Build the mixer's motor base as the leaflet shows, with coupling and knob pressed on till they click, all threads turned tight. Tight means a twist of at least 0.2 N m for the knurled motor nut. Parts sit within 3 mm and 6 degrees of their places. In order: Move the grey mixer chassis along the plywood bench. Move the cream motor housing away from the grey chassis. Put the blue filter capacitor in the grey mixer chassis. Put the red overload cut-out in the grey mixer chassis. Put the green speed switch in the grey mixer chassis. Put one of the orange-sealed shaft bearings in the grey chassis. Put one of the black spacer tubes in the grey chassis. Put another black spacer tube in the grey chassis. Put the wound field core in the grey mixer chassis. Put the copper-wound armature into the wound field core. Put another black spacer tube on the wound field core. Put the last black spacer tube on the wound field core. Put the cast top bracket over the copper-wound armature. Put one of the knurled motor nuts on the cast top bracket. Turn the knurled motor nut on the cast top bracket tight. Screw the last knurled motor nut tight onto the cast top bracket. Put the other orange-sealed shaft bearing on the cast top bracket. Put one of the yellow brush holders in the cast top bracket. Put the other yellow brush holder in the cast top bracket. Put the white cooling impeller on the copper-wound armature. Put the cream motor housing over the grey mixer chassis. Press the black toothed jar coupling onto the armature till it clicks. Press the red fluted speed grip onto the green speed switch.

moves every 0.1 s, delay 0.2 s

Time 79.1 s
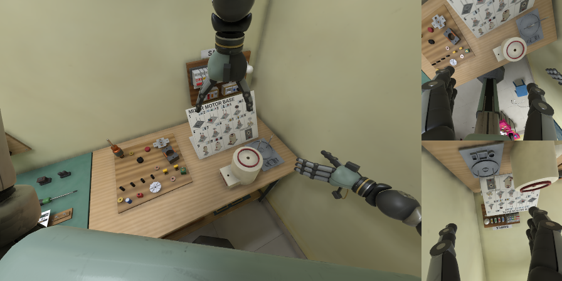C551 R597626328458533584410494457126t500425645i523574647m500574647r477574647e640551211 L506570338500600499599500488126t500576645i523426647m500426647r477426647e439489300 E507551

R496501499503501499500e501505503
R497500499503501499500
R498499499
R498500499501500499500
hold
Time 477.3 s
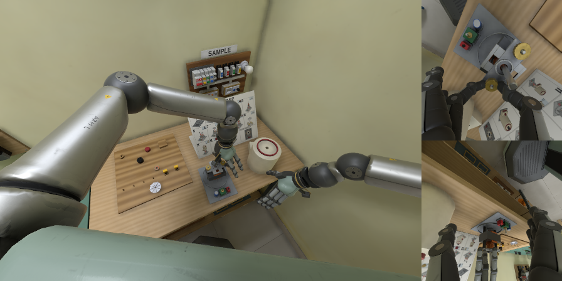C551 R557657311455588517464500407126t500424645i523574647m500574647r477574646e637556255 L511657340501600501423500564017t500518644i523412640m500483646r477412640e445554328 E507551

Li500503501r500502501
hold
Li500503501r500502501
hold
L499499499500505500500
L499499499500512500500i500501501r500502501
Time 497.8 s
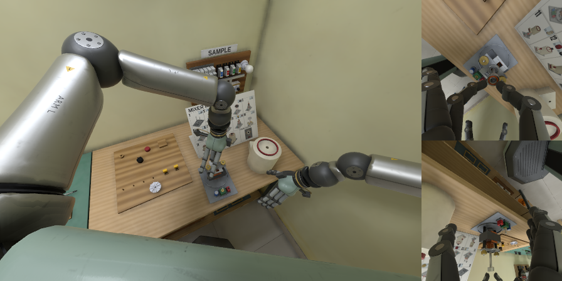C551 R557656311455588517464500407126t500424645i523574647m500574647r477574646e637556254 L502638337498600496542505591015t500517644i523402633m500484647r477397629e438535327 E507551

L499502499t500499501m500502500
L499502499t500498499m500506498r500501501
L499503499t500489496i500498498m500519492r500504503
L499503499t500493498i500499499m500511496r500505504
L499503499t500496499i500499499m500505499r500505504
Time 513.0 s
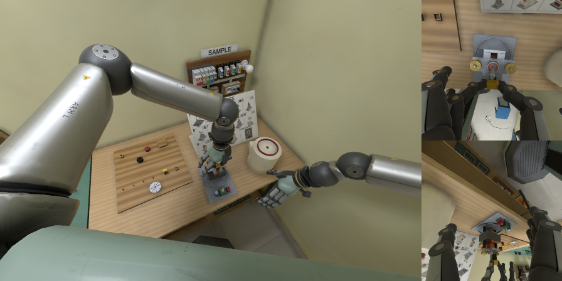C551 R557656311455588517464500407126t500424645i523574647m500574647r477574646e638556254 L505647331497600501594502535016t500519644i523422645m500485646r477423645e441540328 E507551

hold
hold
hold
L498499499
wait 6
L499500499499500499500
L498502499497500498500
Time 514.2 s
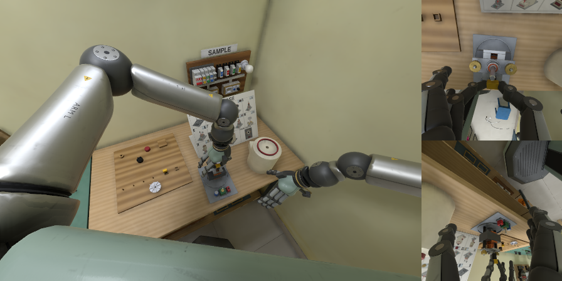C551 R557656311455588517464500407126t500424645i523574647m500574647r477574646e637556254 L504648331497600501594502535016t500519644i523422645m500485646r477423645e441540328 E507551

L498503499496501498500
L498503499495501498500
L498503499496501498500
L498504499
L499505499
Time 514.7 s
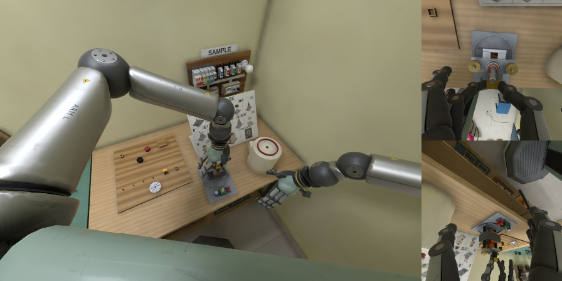C551 R557656311455588517464500407126t500424645i523574647m500574647r477574646e637556254 L504649331500600495594501533016t500519644i523422645m500485646r477423645e439542328 E507551

L499505499
L499504499
hold
hold
hold
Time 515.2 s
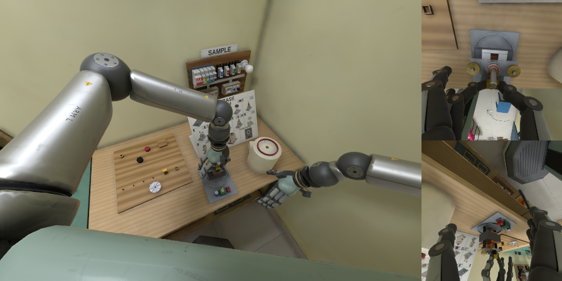C551 R557656311455588517464500407126t500424645i523574647m500574647r477574646e637556254 L504652331501600494594501533016t500519644i523422645m500485646r477423645e438544328 E507551

L499503498
L499507498
L499507499
L499505499
hold
L499500499
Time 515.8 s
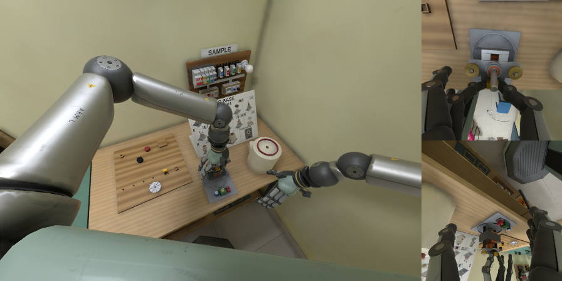C551 R557656311455588517464500407126t500424645i523574647m500574647r477574646e637556254 L504654331501600494594501533016t500519644i523422645m500485646r477423645e439546328 E507551

hold
hold
Lt500492497m500512496
Lt500501500m500501500
Lm500499500
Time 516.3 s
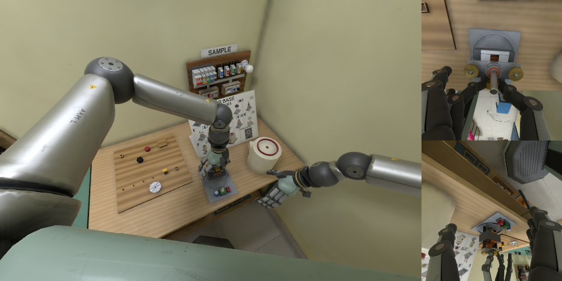C551 R557656311455588517464500407126t500424645i523574647m500574647r477574646e637556254 L504655331501600494594501533016t500519644i523422645m500485646r477423645e439546328 E507551

Lt500501500
Lm500500499
Lt500501500m500500499
Lt500505500i500498499m500496500r500498499
Lt500507500i500488494m500492500r500487493
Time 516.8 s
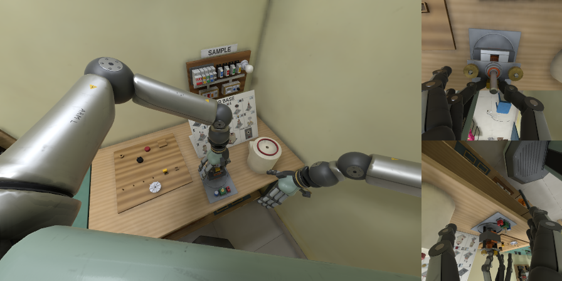C551 R557656311455588517464500407126t500424645i523574647m500574647r477574646e637556254 L504655331501600494594501533020t500521645i523422645m500483647r477423645e439546328 E507551

Lt500505500i500483491m500494500r500486492
Lt500501500i500484490r500486492
L499495499t500499500i500489492r500489492
L499488499i500492493r500490493
L498476499501499500500i500494495r500492494
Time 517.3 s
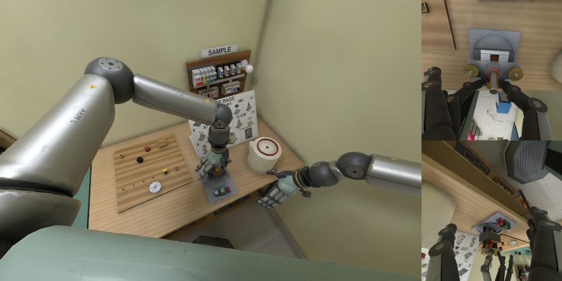C551 R557656311455588517464500407126t500424645i523574647m500574647r477574646e637556254 L504655331501600494594501533032t500527645i523406637m500477646r477410638e439546328 E507551

L496463499e493474497
L487460500501499500500r500498498
L472469502501498501500r500499499
L460487504500497501500r500499499
L455507506500497501500
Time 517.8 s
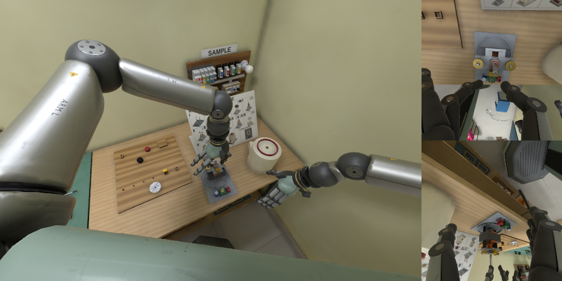C551 R556657311455588517464500407126t500424645i523574647m500574647r477574646e637557254 L502641332501600496594501534032t500526645i523398629m500476646r477399630e435537327 E507551

L453521506501498501500
L454525505
L456524505501498500500
L457525504e471511492
L456525505501498501500
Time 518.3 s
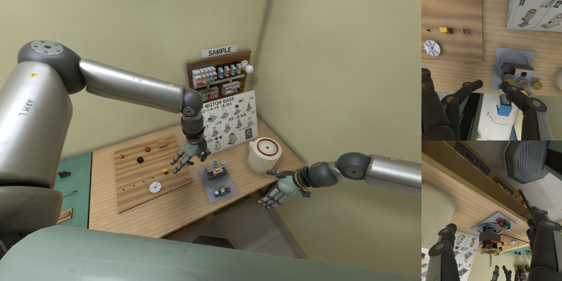C551 R557657311455588517464500407126t500424645i523574647m500574647r477574646e638557254 L479645335500600497593502538032t500526645i523398629m500476646r477398629e415538324 E507551

L455525506
L456525505501498501500e469520488
L456524505e468522486
L460521505e475518487
L466518504501499500500e478518487
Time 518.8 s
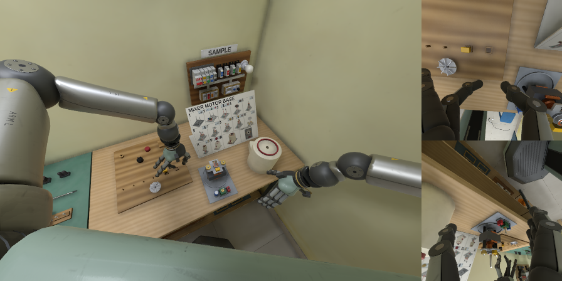C551 R557656311455588517464500407126t500424645i523574647m500574647r477574646e638556254 L456659338499600498591502541032t500526645i523398629m500476646r477398629e398545319 E507551

L474515502501498501500e483519489
L479512502e489513492
L484508501e493506495
L490505501e495501496
L495503500e499502499
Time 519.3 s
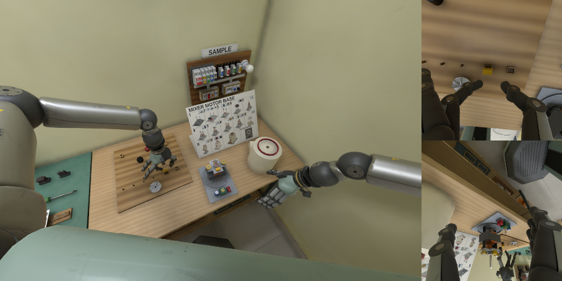C551 R557656311455588517464500407126t500424645i523574647m500574647r477574646e638556254 L439668341498600499590502543032t500526645i523398629m500476646r477398629e387554312 E507551

Le502500501
Re499498503 L499499499
hold
hold
hold
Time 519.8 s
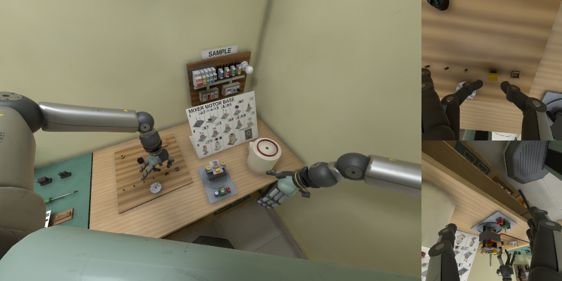C551 R557657312455588517464500407126t500424645i523574647m500574647r477574646e638557255 L436671342498600499590502543032t500526645i523398629m500476646r477398629e385556311 E507551

hold
L501499499
L502500499
hold
hold
hold
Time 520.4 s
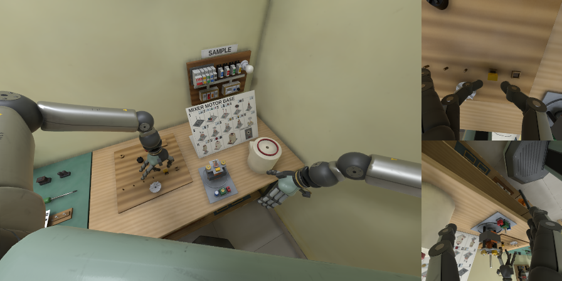C551 R557657311455588517464500407126t500424645i523574647m500574647r477574646e638557254 L436671341498600499590502543032t500526645i523398629m500476646r477398629e385556311 E507551

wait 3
L499504499
L498510499500501500500e504502503
L498514499
L499513500500501500500
L500510499
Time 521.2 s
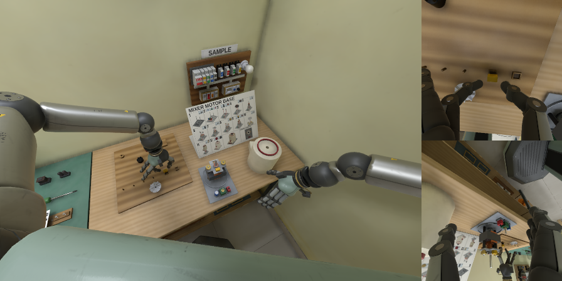C551 R557656311455588517464500407126t500424645i523574647m500574647r477574646e638557254 L436673341498600499590502543032t500526645i523398629m500476646r477398629e386556312 E507551

L500506499
L499502499
hold
hold
L500500499t500499500m500501500
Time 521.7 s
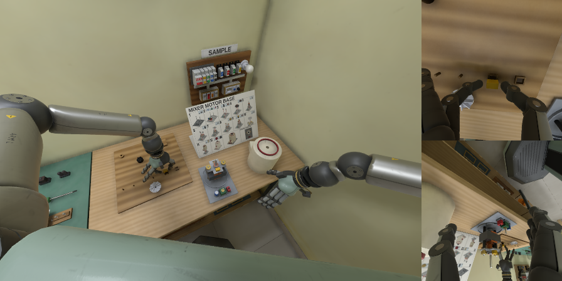C551 R557656311455588517464500407126t500424645i523574647m500574647r477574646e638557254 L436677341498600499591503542032t500526645i523398629m500476646r477398629e388559312 E507551

Lt500495500m500505500
hold
Lt500496500m500505500
Lt500496500m500505500
Lt500496500m500505500
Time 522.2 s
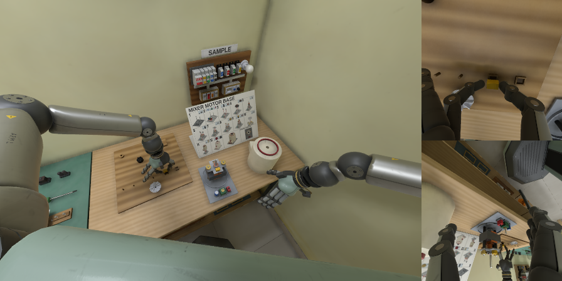C551 R557656311455588517464500407126t500424645i523574647m500574647r477574646e638557254 L436678341498600499591503542024t500522645i523398629m500480646r477398629e388559312 E507551

Lt500496500m500505500
Lt500495498i500501501m500508497r500501501
Lt500490496i500505504m500517493r500506505
Lt500485493i500506505m500524488
L500498499i500506505m500523489r500506505
L500493499t500485494i500506505m500524489r500506505
L500488499i500506505r500507505
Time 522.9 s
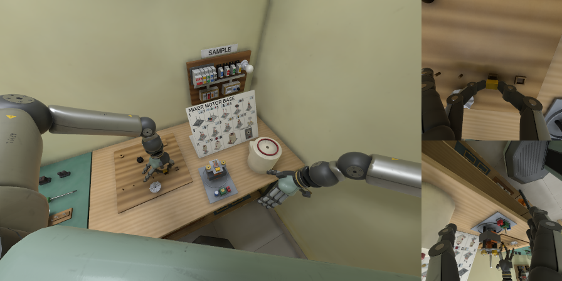C551 R557656311455588517464500407126t500424645i523574647m500574647r477574646e638557254 L436678341498600499591503542016t500518644i523402633m500484646r477402633e388559312 E507551

L500485499i500507505r500507505
L499485499i500505503r500507504
L499488499r500506504
L500492500i500503502r500505503
L500496499i500505503r500505502
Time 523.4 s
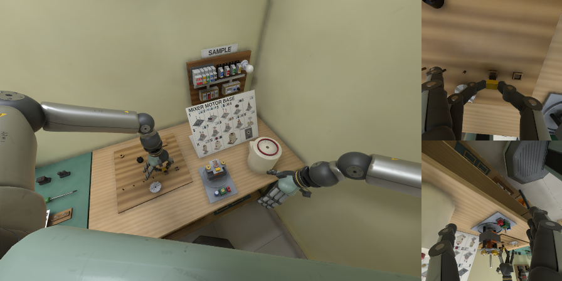C551 R557656311455588517464500407126t500424645i523574647m500574647r477574646e638557254 L436672341498600499591503542016t500518644i523411640m500484646r477411640e386556311 E507551

Lr500502501
Li500502501r500503501
Li500502501r500504502
L501499499
L507496499
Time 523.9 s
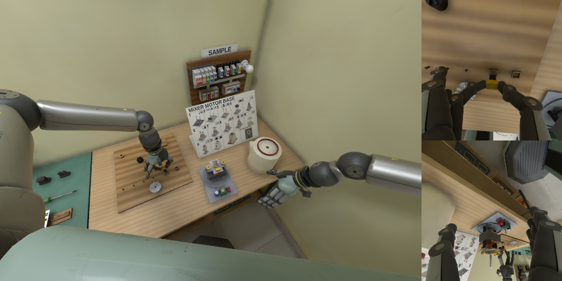C551 R557656311455588517464500407126t500424645i523574647m500574647r477574646e638557254 L436670341498600499591503542016t500518644i523416643m500484646r477418643e385555311 E507551

L516492499500501500500
L529487500
L540482500500501501500
L547479501501502501500
L548478500e537490519
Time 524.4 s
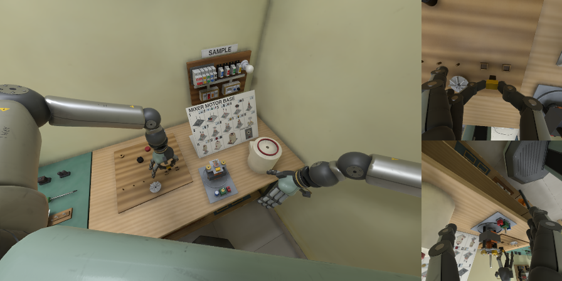C551 R557656311455588517464500407126t500424645i523574647m500574647r477574646e638557254 L445666341498600499591503541016t500518644i523417643m500484646r477421645e390554314 E507551

L548478500500502500500e539488518
L548478500
L547479500500502501500
L547480499
L546479500500502500500e545485509
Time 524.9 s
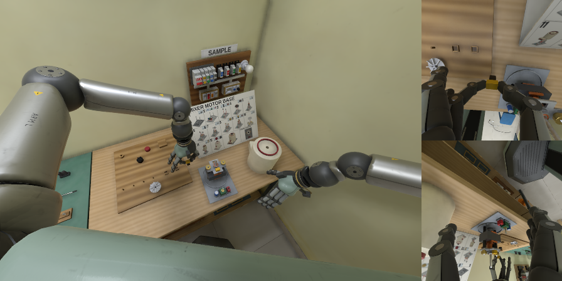C551 R557656311455588517464500407126t500424645i523574647m500574647r477574646e638557254 L471655342496600499592503538016t500518644i523417643m500484646r477421645e409549324 E507551

L544480500500502500500e546478505
L538483500
L533487499500501500500
L523497500500501500500
L514508500500501500500
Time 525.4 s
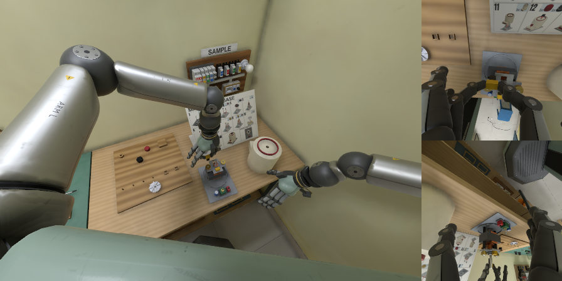C551 R557656311455588517464500407126t500424645i523574647m500574647r477574646e637556254 L495644342495600499593505535016t500518644i523417643m500484646r477421645e432540328 E507551

L505511500
L501508499
hold
hold
L499499499
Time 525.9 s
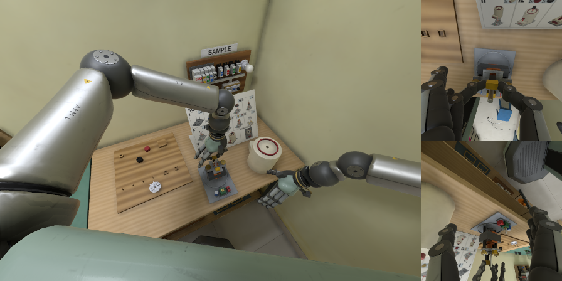C551 R557656311455588517464500407126t500424645i523574647m500574647r477574646e638556254 L501648342495600499594505534016t500518644i523417643m500484646r477421645e440543328 E507551

hold
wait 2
L498499499
L497499499
hold
hold
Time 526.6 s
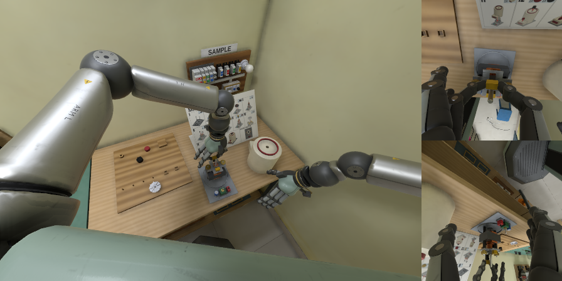C551 R557656311455588517464500407126t500424645i523574647m500574647r477574646e638556254 L501648342495600499594505534016t500518644i523417643m500484646r477421645e440543328 E507551

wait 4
L499500499500501500500
L499501499500501501500
L500502499500501501500
L500503499
L500504499499501500500
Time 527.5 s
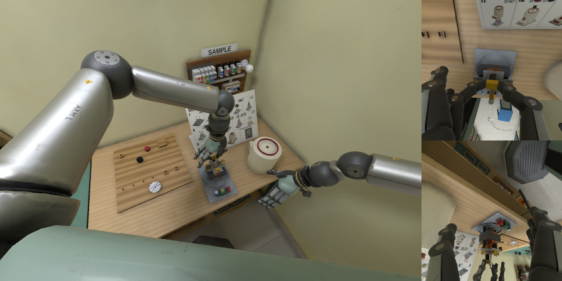C551 R557656311455588517464500407126t500424645i523574647m500574647r477574646e638556254 L500648342494600499594506533016t500518644i523417643m500484646r477421645e440543328 E507551

L499504499
L498504499
L498505499
L499504499
hold
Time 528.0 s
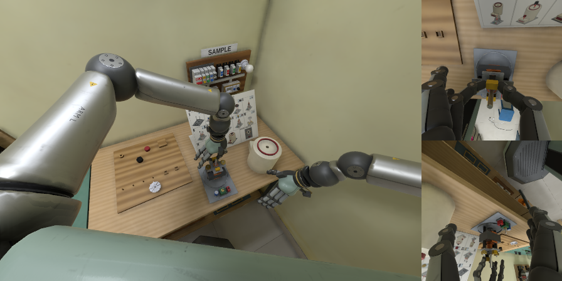C551 R557656311455588517464500407126t500424645i523574647m500574647r477574646e638556254 L501651342494600498594506532016t500518644i523417643m500484646r477421645e441544328 E507551

hold
hold
L498503499
L498506498
L498506498
L499504499
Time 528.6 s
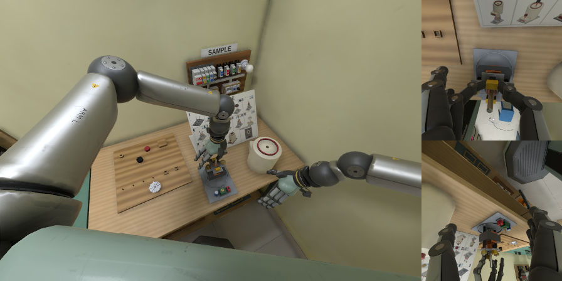C551 R557656311455588517464500407126t500424645i523574647m500574647r477574646e638556254 L501653342494600498594506532016t500518644i523417643m500484646r477421645e441546328 E507551

hold
hold
hold
Lt500492497m500513495
Lt500499500m500501500
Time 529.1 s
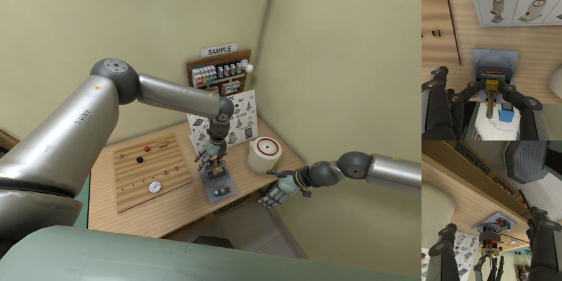C551 R557656311455588517464500407126t500424645i523574647m500574647r477574646e638556254 L501654342494600498594506532016t500518644i523417643m500485646r477421645e442547328 E507551

Lt500501500m500499500
hold
Lt500501500
Lt500501500m500500499
Lt500505500i500499499m500495500r500498499
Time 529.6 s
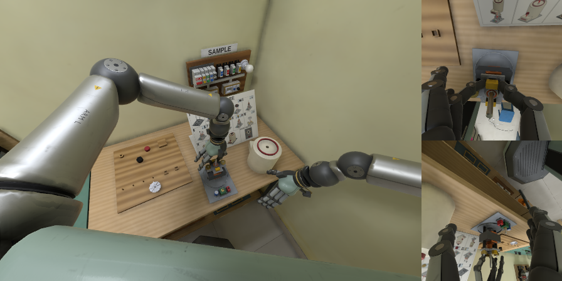C551 R557656311455588517464500407126t500424645i523574647m500574647r477574646e638556254 L501654342494600498594506532020t500520645i523417643m500482647r477421645e442547328 E507551

Lt500507500i500490494m500493500r500488493
Lt500505500i500487492r500484490
Lt500502500i500488492m500498500r500483489
L499496499i500493494r500488492
L499491499i500495496r500492494
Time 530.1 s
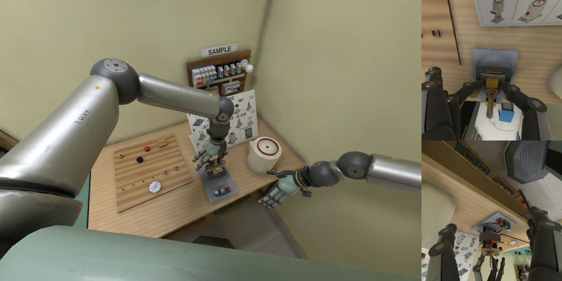C551 R557656311455588517464500407126t500424645i523574647m500574647r477574646e638556254 L501654342494600498594506532032t500526645i523407637m500476647r477409638e442547328 E507551

L498486499i500496497r500496496
L498484499
L499487499i500496496r500498498
L499491499
L499494499i500496496
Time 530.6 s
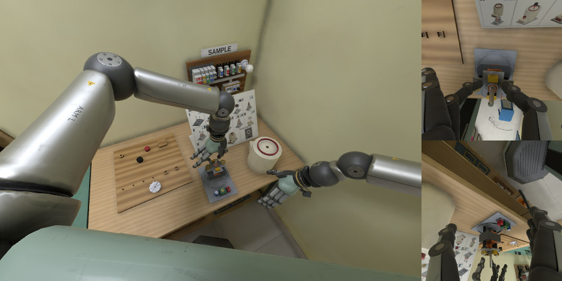C551 R557656311455588517464500407126t500424645i523574647m500574647r477574646e638556254 L500649342494600499594506532032t500526645i523401633m500476647r477401633e441544328 E507551

Li500498498
Li500495496r500496497
hold
Li500496496r500498498
Lt500502501i500499499m500497501r500501501
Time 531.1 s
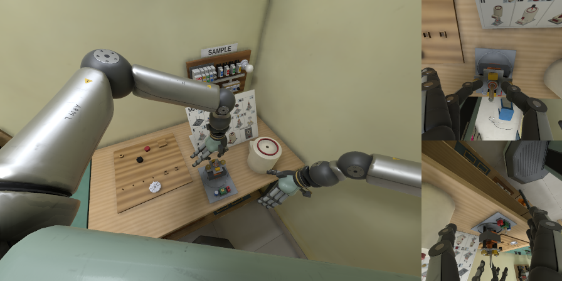C551 R557656311455588517464500407126t500424645i523574647m500574647r477574646e638556254 L501647342494600498594506532032t500526645i523401633m500476647r477398630e440542328 E507551

Lt500514505i500506505m500485504r500508507
Lt500528505i500513509m500468504r500518513
Lt500540501i500521512m500462500r500522514
Lt500536497i500516509m500466496r500520511
Li500507503m500478496r500513506
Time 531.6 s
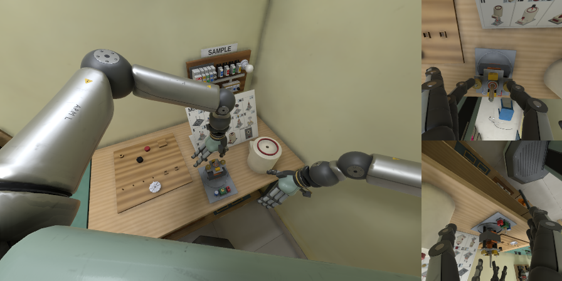C551 R557656311455588517464500407126t500424645i523574647m500574647r477574646e638556254 L501647342494600498594506532071t500543650i523411640m500454651r477409638e440542328 E507551

Lt500514496m500489497
hold
hold
L498492499t500499499i500502498m500503500r500504500
L496483498500501500500t500495499i500506498m500507500r500508500e499482498
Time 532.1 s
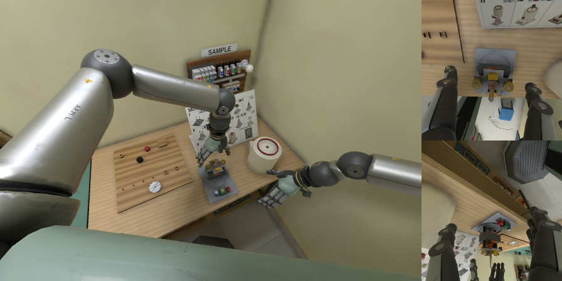C551 R557656311455588517464500407126t500424645i523574647m500574647r477574646e638556254 L501647342494600498594506532126t500574646i523427649m500426647r477425647e440542328 E507551

L486475495500503500500t500491500i500509498m500509500r500510500e489471496
L473473491500504499500t500490500i500506498m500510500r500510500e474472494
L460484487500504499500t500491500i500507499m500510500r500510500e460484494
L452498486500504499500t500493499i500508499m500510499r500510499
L450506485500504500500t500494499i500510499m500511499r500511499
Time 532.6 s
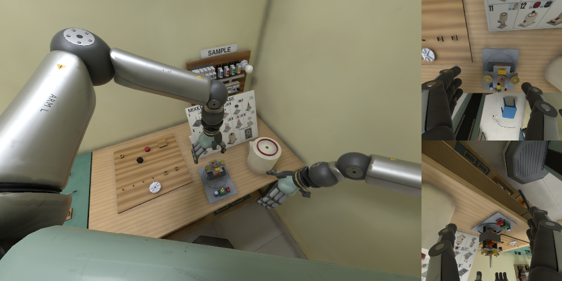C551 R556657311455588517464500407126t500424645i523574647m500574647r477574646e637557254 L492638340494600499596506528108t500564646i523437647m500438647r477438647e434533326 E507551

L451508485500503500500t500494500i500510500m500511500r500511500
L452508485500503499500t500493500i500510500m500511500r500511500
L451508485500504500500t500492499i500511500m500506500r500506500
L450508485500504500500t500491499i500505500m500505500r500505500
L450508485500503500500t500491500i500505500m500504500r500504500
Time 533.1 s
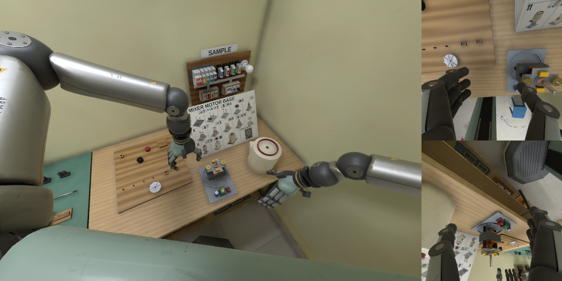C551 R557656311455588517464500407126t500424645i523574647m500574647r477574646e638557254 L466641332496600500598504522083t500555645i523452647m500455646r477455646e408533321 E507551

L450508484499503500500t500494500i500501500m500501500r500501500
L451509484499504500500t500498500i500504500m500503500r500503500
L454515486500504499500t500501500i500501500m500501500r500501500
L457522487500504499500t500498500i500502500m500501500e462524469
L465530489500504500500t500499500i500501500e472531476
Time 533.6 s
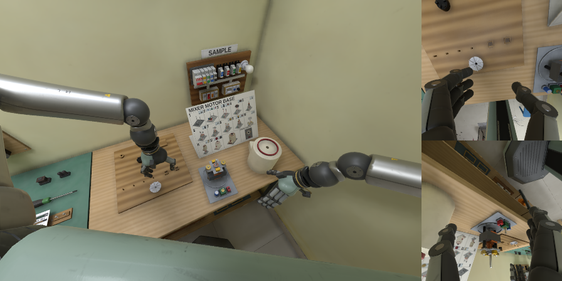C551 R557656311455588517464500407126t500424645i523574647m500574647r477574646e638557254 L440646325497600500599503515070t500547645i523459647m500459646r477459646e384537308 E507551

L475537492500504500500t500493500i500504500m500504500r500504500e482534484
L487537496501503500500t500499500i500501500m500501500r500501500e492529493
Re499502501 L494534498501502500500t500499500e501522501
L499527499t500499500i500499500m500499500r500499500
L501520499i500499500
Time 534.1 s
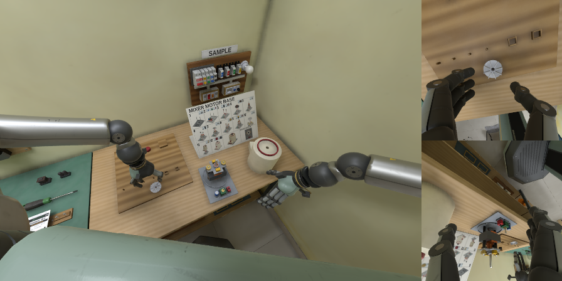C551 R557657312455588517464500407126t500424645i523574647m500574647r477574646e638556255 L427664321498600500600502508065t500544645i523461647m500461646r477461646e371553296 E507551

L501513499
L500508499t500499500
L499504499
hold
L500499499
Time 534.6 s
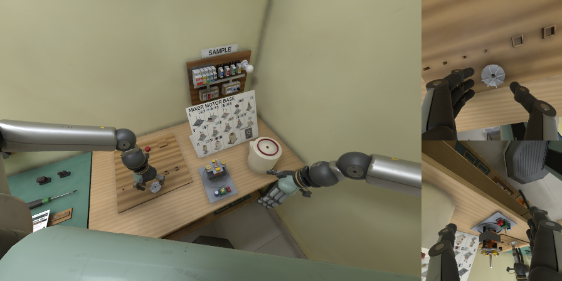C551 R557656311455588517464500407126t500424645i523574647m500574647r477574646e638556254 L426673321498600500600502508065t500543645i523460647m500460646r477460646e372558298 E507551

hold
hold
hold
L501499499
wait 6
L500505499
L500510499
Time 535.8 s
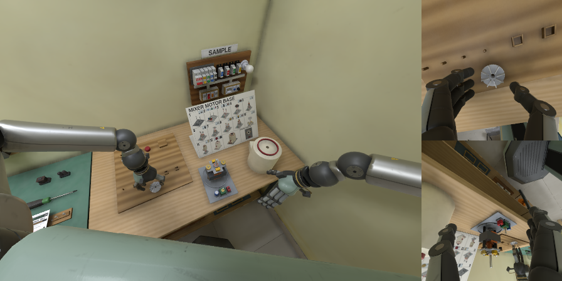C551 R557656311455588517464500407126t500424645i523574647m500574647r477574646e638556254 L427673321498600500600502508065t500543645i523460647m500460646r477460646e372558298 E507551

L500513500499500500500
L500514499
L501511499e503512501
L500506499e500510498
Le500504499
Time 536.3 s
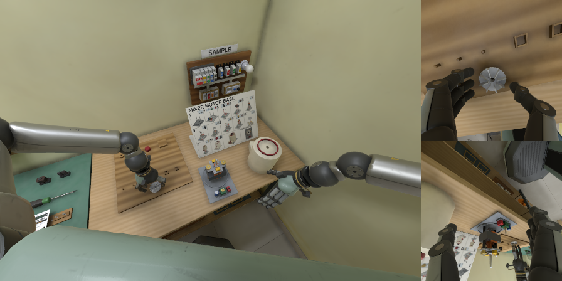C551 R557656311455588517464500407126t500424645i523574647m500574647r477574646e638556254 L427678321498600499600502508065t500543645i523460647m500460646r477460646e374560300 E507551

L499500499
hold
Lt500497500i500504500m500503500r500503500
Lt500495500i500505500m500505500r500505500
Lt500495500i500505500
